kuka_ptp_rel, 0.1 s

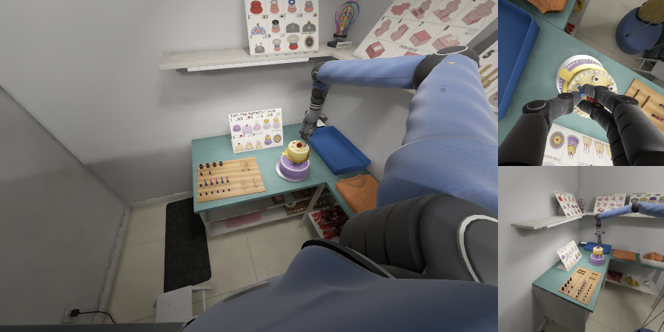R joints 109 68 -126 76 -79 17 -3, 685 -754 282, -11 9 -99, -15 98 11, 0, tips 0 -10 176, 15 10 178, -15 7 177. Torso joints 914. Base. Camera 127 -49 910, 60 -32 -73, -48 -88 0

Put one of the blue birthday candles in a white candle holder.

; hold
